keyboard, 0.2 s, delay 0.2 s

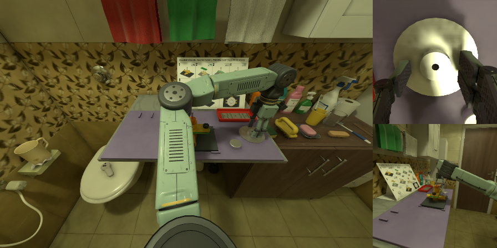R 314 393 426, 0 100 0, -1 0 -100, 60. Base. Camera 439, 0 65 76, 100 0 0

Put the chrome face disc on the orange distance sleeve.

-
